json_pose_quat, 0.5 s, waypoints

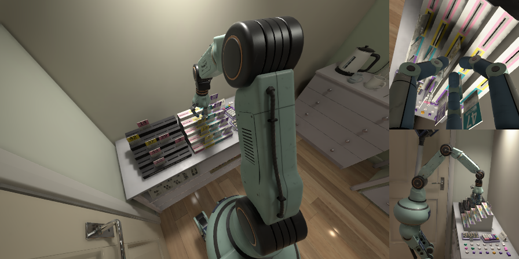R 480 -113 987, -4 1 -100, 100 0 -4, 19, tips 0 -18 147, 15 9 146, -15 9 146. Base. Head -29 52. Camera 38 173 1525, 54 -30 -79, -48 -88 0
{"arm": {"position": [0.480, -0.113, 0.987], "rotation": [0.017, -0.707, -0.707, 0.011], "gripper": 0.019, "thumb": [0.000, -0.018, 0.147], "index": [0.015, 0.009, 0.146], "middle": [-0.015, 0.009, 0.146]}, "base": [0.000, 0.000, 0.000], "head": [-0.503, 0.904]}

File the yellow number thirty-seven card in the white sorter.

{"arm": {"position": [0.480, -0.020, 1.016], "rotation": [0.012, -0.707, -0.707, 0.010], "index": [0.015, 0.008, 0.146]}, "head": [-0.502, 0.904]}
